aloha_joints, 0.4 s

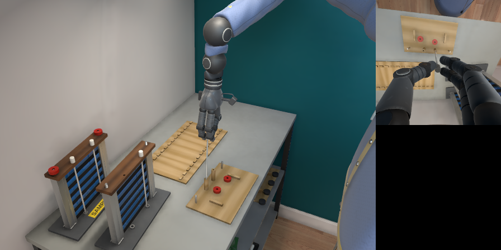R joints 111 50 -124 124 -63 3 70, 622 -265 271, 0 10 -100, 0 100 10, 7, tips 0 -16 177, 15 12 178, -15 14 179. Torso joints 865. Base. Camera 217 637 907, 41 -75 -52, -88 -47 -2
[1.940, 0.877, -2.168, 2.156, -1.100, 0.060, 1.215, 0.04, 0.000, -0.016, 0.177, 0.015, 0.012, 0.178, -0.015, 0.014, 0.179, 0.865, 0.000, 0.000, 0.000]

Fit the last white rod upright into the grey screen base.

[1.939, 0.877, -2.168, 2.156, -1.100, 0.060, 1.215, 0.00, 0.000, -0.001, 0.170, 0.015, 0.000, 0.173, -0.015, 0.002, 0.174, 0.865, 0.000, 0.000, 0.000]
